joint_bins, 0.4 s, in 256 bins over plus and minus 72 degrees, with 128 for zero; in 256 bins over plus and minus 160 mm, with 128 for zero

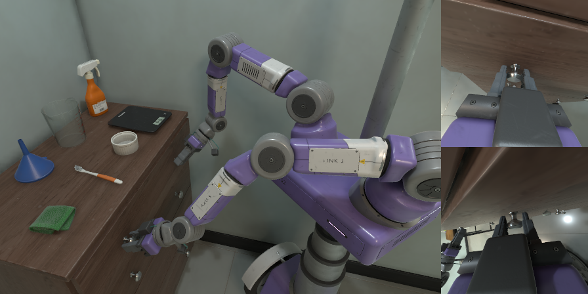R joints 64 49 -11 108 111 48 -123, 320 -537 59, 75 -7 -66, -57 -57 -59, 34. L joints -44 102 -37 59 -25 -30 42, 603 -254 59, 60 -60 -53, -71 -71 0, 34. Torso joints 300. Camera 638 353 792, -41 -71 -58, -86 50 -1

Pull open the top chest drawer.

133 126 125 150 135 140 106 0 117 121 124 168 141 101 119 0 129
